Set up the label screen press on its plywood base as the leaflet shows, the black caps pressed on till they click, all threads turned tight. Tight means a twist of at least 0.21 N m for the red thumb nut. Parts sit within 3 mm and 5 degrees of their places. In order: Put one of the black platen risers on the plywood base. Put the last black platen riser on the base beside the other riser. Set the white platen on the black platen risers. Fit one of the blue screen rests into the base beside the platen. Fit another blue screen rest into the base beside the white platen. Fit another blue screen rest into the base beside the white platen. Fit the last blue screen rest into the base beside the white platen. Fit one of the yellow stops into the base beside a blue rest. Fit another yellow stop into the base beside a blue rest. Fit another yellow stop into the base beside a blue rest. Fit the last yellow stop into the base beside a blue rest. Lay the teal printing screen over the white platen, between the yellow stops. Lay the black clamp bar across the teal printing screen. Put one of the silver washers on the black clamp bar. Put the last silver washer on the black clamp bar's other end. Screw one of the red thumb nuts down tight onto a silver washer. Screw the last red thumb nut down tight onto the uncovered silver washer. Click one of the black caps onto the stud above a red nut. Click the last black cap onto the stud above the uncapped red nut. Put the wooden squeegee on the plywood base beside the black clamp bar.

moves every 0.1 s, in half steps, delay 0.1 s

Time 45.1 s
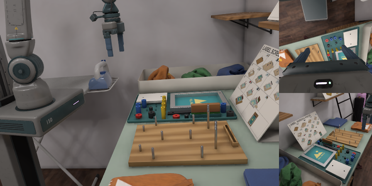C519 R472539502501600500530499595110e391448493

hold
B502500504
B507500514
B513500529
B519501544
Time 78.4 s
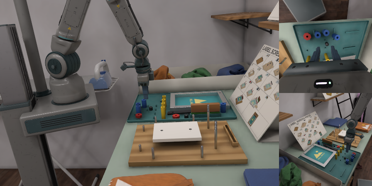C519 R499595517502599517510483598036e459459488

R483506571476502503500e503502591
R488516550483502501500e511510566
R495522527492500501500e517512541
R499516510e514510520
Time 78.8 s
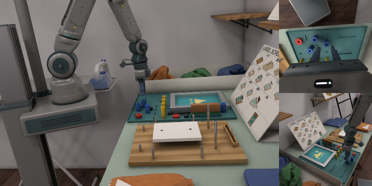C519 R496597530501600501511499599036e461459507

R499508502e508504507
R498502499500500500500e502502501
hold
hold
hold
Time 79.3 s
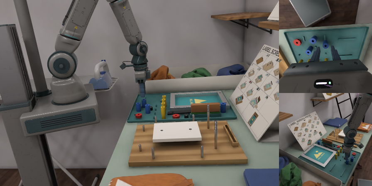C519 R496599531500600501511499599036e462461510

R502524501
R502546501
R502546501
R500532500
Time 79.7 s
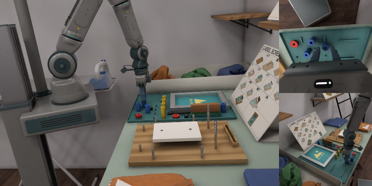C519 R496605531500600501511499599036e467464512

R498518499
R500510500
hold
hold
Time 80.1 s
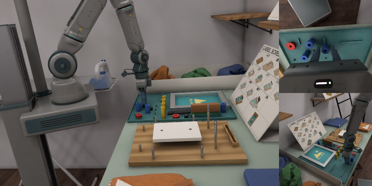C519 R496609531500600501511499599036e470467515

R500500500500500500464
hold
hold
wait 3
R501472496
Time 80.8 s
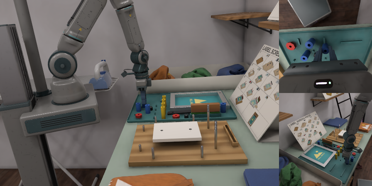C519 R496609531500600501511499599021e470467515

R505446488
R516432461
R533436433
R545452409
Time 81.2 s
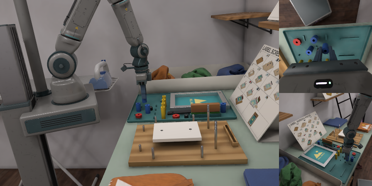C519 R498599527501600501511499599021e463461508

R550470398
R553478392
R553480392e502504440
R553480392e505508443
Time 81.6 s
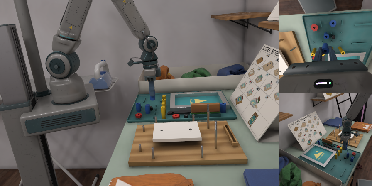C519 R508591506500600501511499599021e460459494

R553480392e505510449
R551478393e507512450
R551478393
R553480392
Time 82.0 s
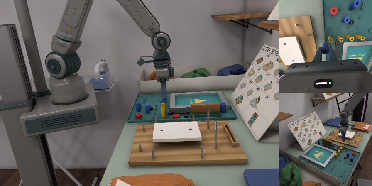C519 R520586482500600501511499599021e461461482

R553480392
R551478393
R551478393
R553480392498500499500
